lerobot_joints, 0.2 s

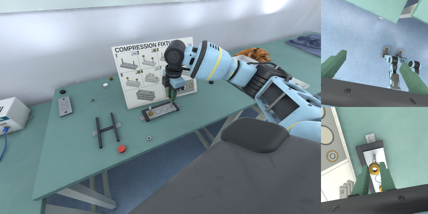R joints 99 56 -65 99 80 -100 -40, 521 -338 87, 1 0 -100, -99 16 -1, 21. L joints 127 85 -83 134 -78 101 -130, 339 371 173, 0 0 -100, 0 -100 0, 110. Torso joints 392. Base. Head -34 46. Camera 186 -45 476, 57 -39 -72, -56 -83 0
{"right_j1.pos": 98.5, "right_j2.pos": 55.6, "right_j3.pos": -64.9, "right_j4.pos": 99.3, "right_j5.pos": 80.1, "right_j6.pos": -100.1, "right_j7.pos": -40.3, "right_grip.pos": 19, "left_j1.pos": 127.5, "left_j2.pos": 85.4, "left_j3.pos": -83.2, "left_j4.pos": 133.8, "left_j5.pos": -78.0, "left_j6.pos": 101.0, "left_j7.pos": -130.4, "left_grip.pos": 100, "t1.pos": 392.3, "forward.pos": 0.0, "left.pos": 0.0, "turn_left.pos": 0.0, "pan.pos": -34.3, "tilt.pos": 46.3}

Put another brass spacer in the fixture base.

{"right_j1.pos": 98.2, "right_j2.pos": 56.1, "right_j3.pos": -64.9, "right_j4.pos": 99.3, "right_j5.pos": 80.0, "right_j6.pos": -99.8, "right_j7.pos": -40.7, "right_grip.pos": 0, "left_j1.pos": 127.5, "left_j2.pos": 85.4, "left_j3.pos": -83.2, "left_j4.pos": 133.8, "left_j5.pos": -78.0, "left_j6.pos": 101.0, "left_j7.pos": -130.4, "left_grip.pos": 100, "t1.pos": 392.3, "forward.pos": 0.0, "left.pos": 0.0, "turn_left.pos": 0.0, "pan.pos": -34.3, "tilt.pos": 46.3}
